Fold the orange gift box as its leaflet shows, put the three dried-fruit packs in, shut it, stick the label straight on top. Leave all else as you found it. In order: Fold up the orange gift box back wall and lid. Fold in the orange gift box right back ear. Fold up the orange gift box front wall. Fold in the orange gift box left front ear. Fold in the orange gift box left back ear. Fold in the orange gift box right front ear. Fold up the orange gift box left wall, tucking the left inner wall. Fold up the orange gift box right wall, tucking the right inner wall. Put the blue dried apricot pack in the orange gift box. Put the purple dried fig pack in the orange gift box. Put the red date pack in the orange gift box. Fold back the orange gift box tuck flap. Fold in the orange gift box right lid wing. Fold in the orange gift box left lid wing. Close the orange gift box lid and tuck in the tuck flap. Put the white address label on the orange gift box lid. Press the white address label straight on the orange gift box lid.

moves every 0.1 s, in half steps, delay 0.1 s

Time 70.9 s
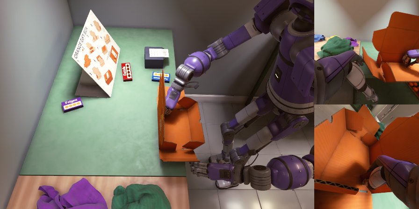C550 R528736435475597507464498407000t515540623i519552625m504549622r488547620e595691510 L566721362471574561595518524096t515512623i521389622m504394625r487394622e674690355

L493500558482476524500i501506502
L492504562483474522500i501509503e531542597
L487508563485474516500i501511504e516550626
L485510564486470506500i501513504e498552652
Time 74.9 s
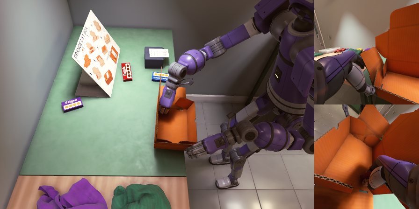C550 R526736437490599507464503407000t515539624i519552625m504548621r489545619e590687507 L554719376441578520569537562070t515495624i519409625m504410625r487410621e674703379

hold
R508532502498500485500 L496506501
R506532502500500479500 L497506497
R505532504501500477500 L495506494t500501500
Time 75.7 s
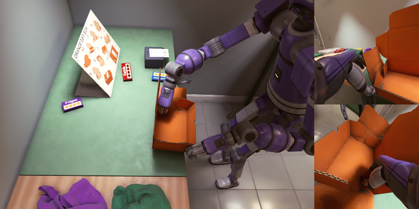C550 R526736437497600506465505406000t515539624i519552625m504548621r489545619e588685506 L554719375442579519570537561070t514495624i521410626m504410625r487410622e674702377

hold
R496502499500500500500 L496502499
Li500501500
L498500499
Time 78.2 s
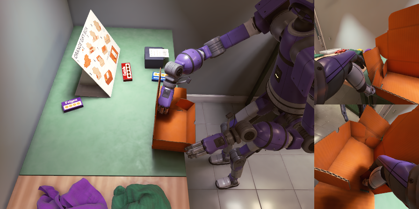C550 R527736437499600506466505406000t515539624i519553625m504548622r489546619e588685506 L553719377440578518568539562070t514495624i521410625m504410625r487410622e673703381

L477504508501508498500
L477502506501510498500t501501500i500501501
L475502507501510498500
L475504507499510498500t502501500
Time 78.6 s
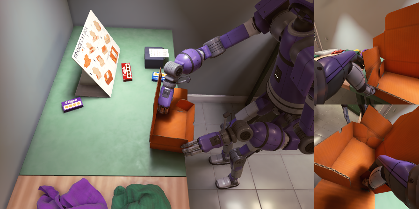C550 R527737437501600506465506406000t515539623i519553625m504548622r489546619e588685506 L549719379441578521572539558070t514496624i520410626m504410625r487410622e669703378

L475504507499510498500i501501500
L477502506501510496500t503501500
L484502505i502501500
L491502503501504498500
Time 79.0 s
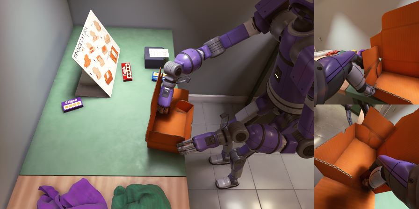C550 R527737437502600505465506407000t515539623i519553625m504549622r489546619e588685506 L545720380443579524576538554071t514496624i520411626m504410625r487410622e665703374

Lt503500500
hold
L499504504t503503500i502497500m500497500r500497500
L506504508500500500500t503510500i502490500m500491500r500491500
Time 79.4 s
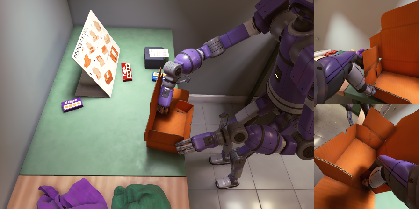C550 R527737437502600505465506407000t515539623i519553625m504549622r489546619e588685506 L545720380444579525576537553071t515496624i521411626m504410625r487410622e664702372

L515504511500498500500t502516498i502483498m500486500r500489500
L519504512500496500500t499514498i502483497m500487500r500487500
L520504510500496500500t498507499i502488496
L522504509500496500500i500495497
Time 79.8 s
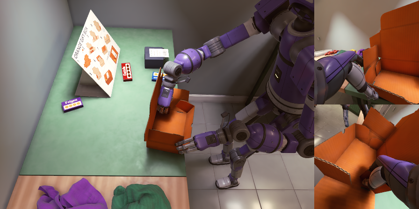C550 R527737437502600505465506407000t515540623i519553625m504549622r489546619e588685506 L548720382443579524575537554096t517512623i523391623m504396625r487396622e668703377

L522504509i500500499
L524506511501496498500i499501500m500499500
L524506511500496500500i499501500
L522506511500496500500i499501500
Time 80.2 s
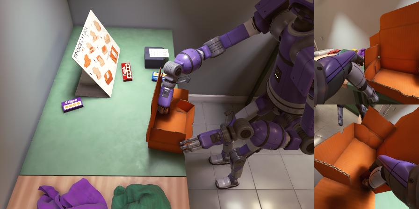C550 R527737437502600505465506407000t515540623i519553625m504549622r489546619e588685506 L553721384443579523574537556096t516512623i522391623m504394625r487393622e674703381

L521504513500496500500i499501500
L521504513500496500500i500501500
L519504512500496500500i500501500
L512504508i500501500e514498508
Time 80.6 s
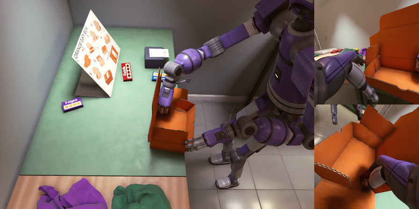C550 R527737437501600506465506406000t515539623i519553625m504549622r489546619e588685506 L557721386442579521572537558096t516512623i521393623m504394625r487393622e677703385

Li500501500e505498497
hold
Li500502501
L499502498
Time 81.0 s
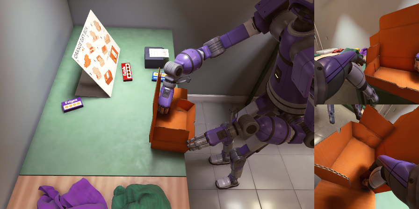C550 R527737437501600506466506406000t515539623i519553625m504549622r489546619e588685506 L559721387442579520571538559096t516512623i521393624m504394625r487393622e679703387

L494502486502506501500
L488500471503512503500
L481500459505516506500
L475500457506520506500
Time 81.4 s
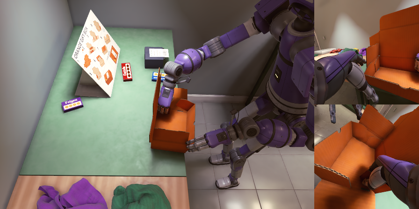C550 R527737437501600506466506406000t515539623i519553625m504549622r489546619e588685506 L558721385442578524574538556096t516512623i521395624m504394625r487393622e679701380

L472500460509522505500i500499500
L471502466508520502500
L465500479505516497500
L462498493502512492500
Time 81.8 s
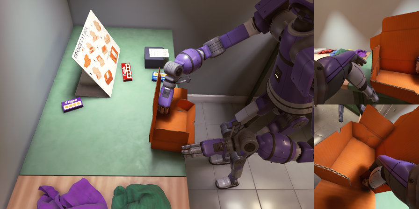C550 R527737437501600506466506406000t515539623i519553625m504549622r489546619e588685506 L552721376444574537581537546096t516512623i521395625m504394625r487393622e671692356

L464498502500510492500
L468500503499508491500t500497501i500503501m500503500r500503500
L479500506495506494500t499495501i500504501m500505500r500505500
L488500511495504496500m500505500
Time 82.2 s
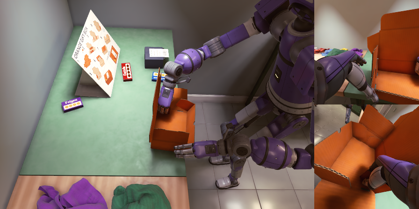C550 R527737437501600506466506406000t515539623i519553625m504549622r489546619e588685506 L546720377451577541586533540096t516511623i521397625m504395625r487395622e663689350

L492500512492502498500t500499500i500499499m499500500r500505500
L493500510t501496501i500498499m500499500
L494500506496498501500t501492503i500499500m500501501
L494502505498494501500t502491502i500501500
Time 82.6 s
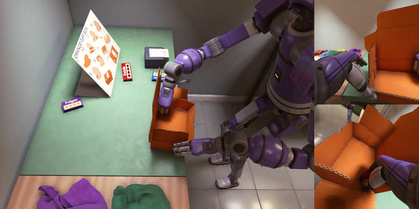C550 R527737437501600506465506406000t515539623i519553625m504549622r489546619e588685506 L545720379453579538586533538093t514508624i521403627m504397625r488400622e661690351

L495502503498490501500t502490502i500502500m500505500r500502500
L495502503498490501500i500503500r500503500
L493500502499490504500t501494501i500503500m500504500r500503500
L493500502499490504500t501495501i500502500m500503500r500503500
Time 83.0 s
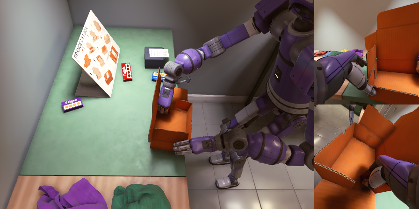C550 R527737437501600506465506406000t515539623i519553625m504549622r489546619e588685506 L544720379450580534584535541080t514499626i521406627m504401626r488403622e662694356

L495502503499490502500i500502500r500503500
L495502503498490501500t501499500i500500499
L495502503498490501500t501503499i500498499m500499500
L494502505499490502500t501503499m500499500
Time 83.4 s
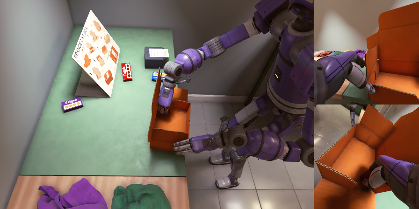C550 R527737437501600506465506406000t515540623i519553625m504549622r489546619e588685506 L544720380446579529580537547074t514495627i521408627m504404626r488406622e663698363

L495502503t502501500i500499500m500501500r500501500
Lt502500500i500501500r500502500
hold
hold
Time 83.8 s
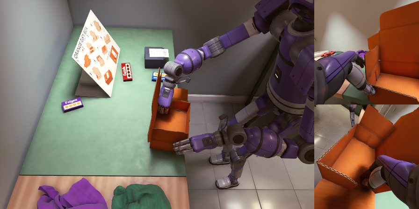C550 R527737437501600506465506406000t515540623i519553625m504549622r489546619e588685506 L543719380444579527578538550075t512497626i521408626m504405626r488408622e663700367

Lt503499500i500501500
Lm500501500r500501500
hold
L496502501500498500500t503499500i500501500
Lt503498500m500501500r500501500
hold
L498502499i500501500m500501500r500502500
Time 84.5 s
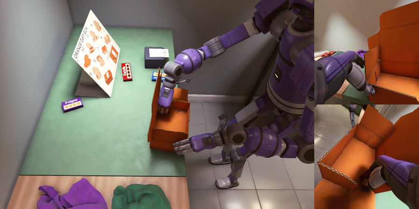C550 R527737437501600506465506406000t515540623i519553625m504549622r489546619e588685506 L543720380444579526577538550074t513496625i521409626m504406626r488409622e663700367

Lt502498500i500502500m500502500
hold
Lt502498500r500501500
Lt502497500i500502500m500502500r500502500
hold
Lr500502500
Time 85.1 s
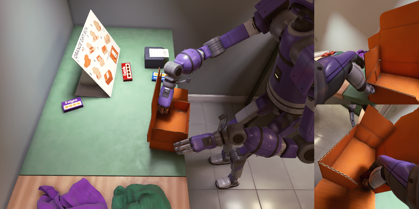C550 R527737437502600506465506406000t515540623i519553625m504549622r489546619e588685506 L543720380444579526577538550069t513494625i521411626m504408626r488411622e663700368

Lt502497500i500502500m500502500r500502500
L496500501498502499500
L491500503488512498500t502497500r500502500
L486498506478520496500t502497500i500502500m500502500
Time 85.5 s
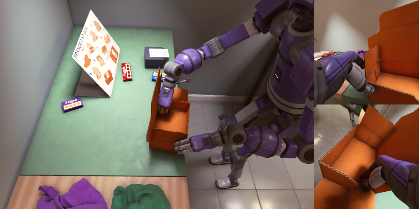C550 R527737437502600505465506406000t515540623i519553625m504549622r489546619e588685506 L543720380445580525579540546065t513492625i520413626m504411626r488414622e662699365

L485498508474526496500t502496500r500502500
L486498510474528496500m500502500
L490500512474528496500t502496500i500502500m500502500r500502500
L493500517476530497500t501496500m500502500r500502500
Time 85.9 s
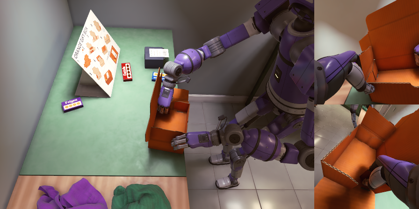C550 R527737437502600505465506407000t515540623i519553625m504549622r489546619e588685506 L541719381451585520586544525062t514491625i519414626m504413626r488416622e658695357

L494500519476532497500t501496500i502503500m500502500r500502500
L496500520478532497500t501496499m500502499r500502500
L497502524480534498500i503503500r500502500
L498502527479536500500t500498500m500502500r500503500
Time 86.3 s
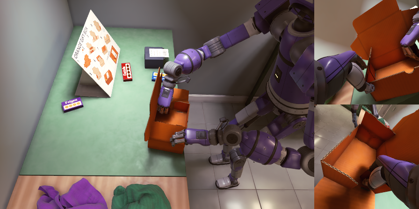C550 R527737437502600505465506407000t515540623i519553625m504549622r489546619e588685506 L540719384456589514589545495059t515490624i517415626m504415625r488418622e651685345

L499504525479536500500t500498500
L501504523480536498500t501498500i504503500
L502506521482536499500t501498500
L502506520484534499500t502498500
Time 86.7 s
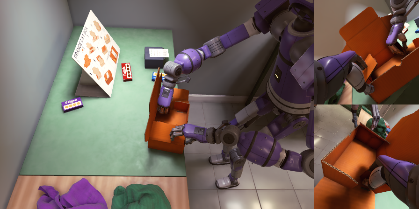C550 R527737437502600505465506407000t515540623i519553625m504549622r489546619e588685506 L541719387457590511585544470061t513491624i519415625m504416625r488421622e647678339

L502508515485528500500t502498500
L502506513488524498500t502498500i501502500
L502506513488524498500t502498500m500499500
L503506509488520498500
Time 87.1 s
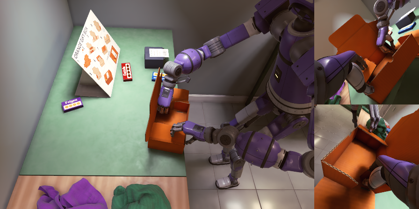C550 R527737437502600505465506407000t515540623i519553625m504549622r489546619e588685506 L541719389459591509577540450061t513492624i520415625m504417625r488421622e641669334

L502506507492512498500
hold
hold
L494500498491508487500t501499500
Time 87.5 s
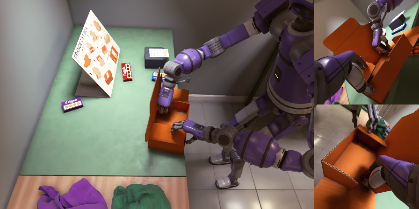C550 R527737437502600505465506407000t515540623i519553625m504549622r489546619e588685505 L542719390459591508573538443061t514491624i520415625m504416625r488421622e638665333

L491494495482514476500t501501500i501499500m500498500r500497500
L488488492477516472500t500505500i501495500m500494500r500490500
L490490493477516472500t499507500i500492500m500492500r500486500
L490490493478518470500t499507500i500493500m500493500
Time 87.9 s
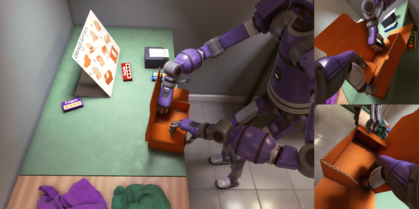C550 R527737437502600505465506407000t515540623i519553625m504549622r489546619e588685505 L541718389474597499571519433067t516494624i521412625m504412625r488415622e631658332

L487492494479520473500i500495500e448478513
L482494497486526485500i500496500
L478500496492534498500
L476504495497538503500
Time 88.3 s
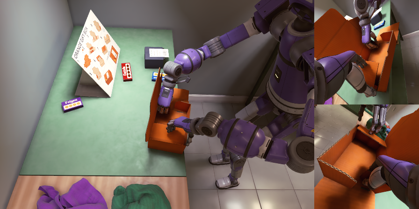C550 R527737437502600505465506407000t515540623i519553625m504549622r489546619e588685505 L539716387486599491557501418079t515500624i521406625m504407625r488407622e620654334

L475504494496538505500
L474504496496538505500
L474504496498538506500i501500500
L476508497504536507500
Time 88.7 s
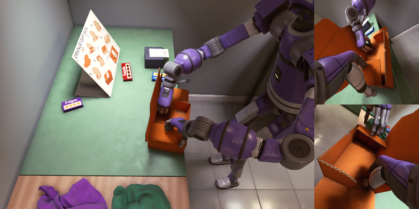C550 R527737437502600505465506407000t515540623i519553625m504549622r489546619e588685506 L535716387480598494535501406079t515500624i521405625m504407625r488407622e616655337

L475512499510532509500t500496500i500502500m500503500r500502500
L477514499515528511500t500494500i500504500m500505500r500504500
L477516499517528512500i499505500m500505500
L478516497519528512500t500496500i500505500m500504500r500504500
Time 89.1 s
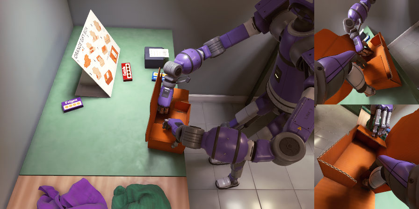C550 R527737437502600505465506407000t515540623i519553625m504549622r489546619e588685506 L529717387473596510510513401071t515495624i521408625m504411625r488410622e611661343

L475518499519528512500i500501500m500501500
L475518499519528512500t500494500i500503500m500502500
L477516499517524512500t500489500i499506501m500503500
L485512500510514507500t500501500i500504500m500501500
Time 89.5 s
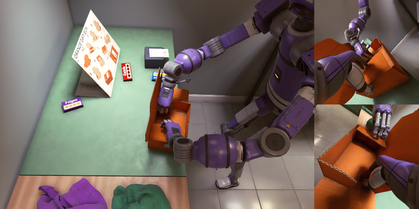C550 R527737437502600505465506407000t515540623i519553625m504549622r489546619e588685506 L525720388469590531488529405062t515489624i521410625m504414625r488412622e603665353

Li500504500m500499500
hold
Li500504500
Rt503527487i500483492m501494498 L497508497496500501500t500497500m500503500r500502500
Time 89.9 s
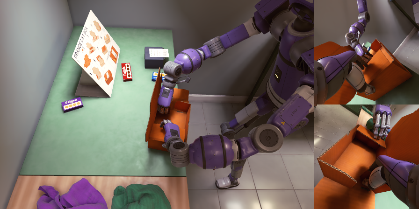C550 R527737437502600505465506407000t515540623i519553625m504549622r489546619e588685506 L524720389468589533486530406066t515493624i521411625m504413625r488412622e602665354

Rt501510497i500494498m500498500 L499524498485498508500t500495500i500506500m500505500r500504500
R510530503t500499500i499501500m500501500r500501500 L499540498474496517500t500495500m500505500r500504500
R512528502i497502500r500502500 L500550494470496522500t500495500i500506500m500505500r500505500e533508473
R511524503t500500499i499503500m500503501r500503500 L500548492474496523500t500496500i500506500m500505500r500505500
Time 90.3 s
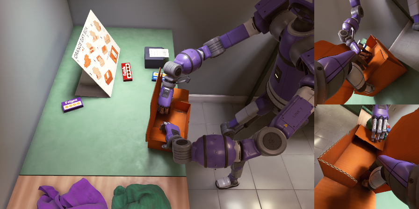C550 R527737437503600505465506407000t515536624i520552625m504548621r489547619e588685505 L524725388460589523485518403058t515489624i521414625m504418625r488416622e605667352

Rt500500499i500504500m500504501r500503500 L500542492481498521500t500496500i500500501m500505500r500505500
R510520503t500496500i500509501m499508502r500508501 L500534494487498515500t500496500i500497500m500505500r499505500
Rt500494500i501512501m500510502r499510501 L498524493491498510500t500496500m500505500r499505500
Rt500494501i501514502m500509503r499511502 L496512493t500496500i500499500m500499500r500505500
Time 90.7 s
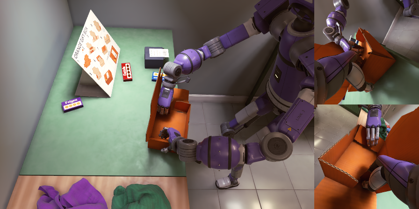C550 R528737437504600505465506407004t515535623i519554623m504554623r489553619e588686506 L524732386448585511485504401050t515484624i521415625m504424625r487422622e610669349

Rt501493501i502515502r499508502 L496506493498500501500t500496500m500498500r500506500
Rt501493502i502514503m500505503 L496506493498500501500t500496500r500506500
Rt501494501i503513503m500506502 L496504493t500496500r500506500
Rt501497501i501512503m500505503r500499500 L499502491t500497500r500501500
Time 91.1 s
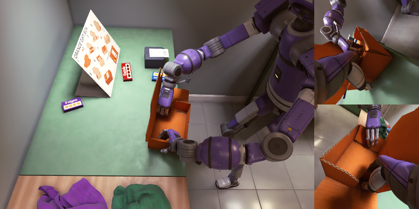C550 R528737437504600505465506407013t515532624i521560623m504558623r488562622e588686506 L523733385446584509485501401045t515479624i521415626m504422625r487428622e611669349

Rt501504500i500505502m500503502r500501500 L497502491498500499500t500497500
Rt500510498i500501501m500501501 L497502491t499497500
Rt501511498i500500501 L496500493t499497500
Rt501510497i500499500m500500501r500496500 L497498491t500497500
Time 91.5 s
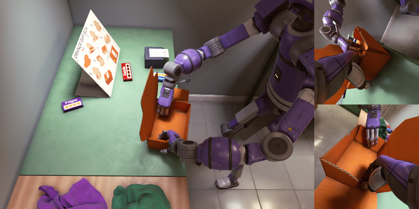C550 R528737437504600504465506407008t515536623i521560623m504558623r488563622e588686506 L523733383447584509485500401042t515475624i521415626m504421625r487426622e611669349

Rt501508498m500500501r500495500 L497498491t500497500m500501500
Rt500504499r500495500 L497496491t500497500m500501500
Rt500499500i500502501 L496494493t500497500m500501500r500503499
Rt500497501i500503502 L497494491499498502500t500497500
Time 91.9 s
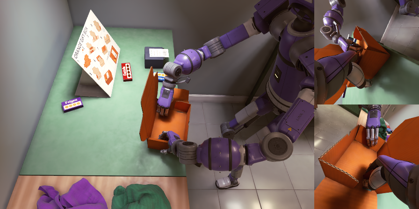C550 R528738437504600504465505407002t516540622i521559623m504557623r488558622e588686505 L523732382447584509484500401040t515472624i521415626m504420626r487424623e610668348

Rt500496501i500504502m500502502 L497494491t500497500m500501500r500503499
L497494491t500497500r500503499
Rt500496501m500505502r500506500 L497492491r500503499
Rt500496501 L497492491t500498500m500502499r500502499
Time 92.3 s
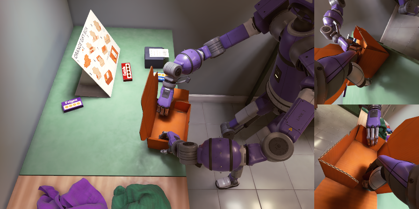C550 R528737437504600504465505407006t516536623i521559623m504557623r488559622e588686506 L523732381446584508485499401037t515469624i521415626m504418626r487422623e611668348

Ri500505502 Lt500498500
Lm500501499r500502499
Rt499499500 Lt500498500r500502499
Rt499499500 Lt500498500m500501499r500502499
